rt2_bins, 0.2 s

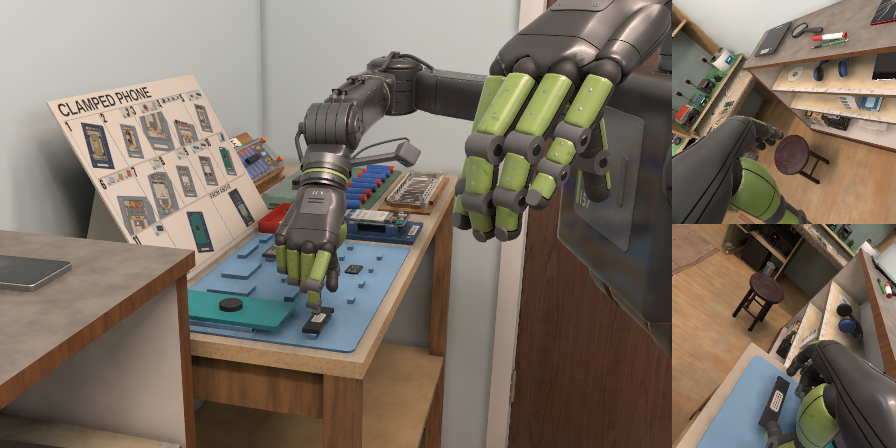R 418 -32 41, -1 0 -100, 28 96 0, 39, tips 15 10 115, 15 84 116, 6 44 74, -10 40 66, -22 39 60. L 296 370 276, 0 0 -100, -83 -55 0, 96, tips 15 12 123, 21 -106 124, 4 -106 125, -13 -107 122, -28 -104 102. Base. Camera 439 792 388, -4 -96 -29, -100 4 1

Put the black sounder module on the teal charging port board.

0 130 130 122 128 128 128 151 128 128 128 128 128 128 128 128 128 128 128 128 128 128 128 128 128 128 128 128 128 0 128 128 128 128 128 128 128 128 128 128 128 128 128 128 128 128 128 128
